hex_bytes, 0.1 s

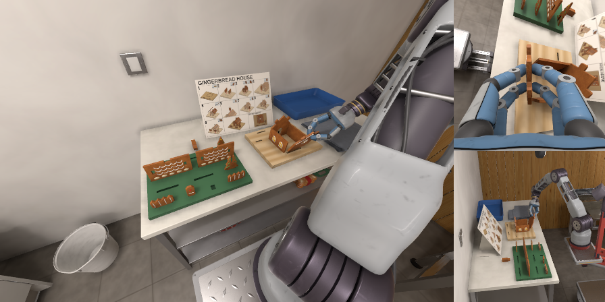R 360 390 506, -70 71 -5, -42 -36 83, 3, tips 18 -9 146, 18 10 146, -18 9 147, -18 -10 146. Base. Camera 531, 0 69 72, 100 0 0

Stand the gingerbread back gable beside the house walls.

7DF80281F7F88017FAFFF800800800800800800800800800800800800800800800
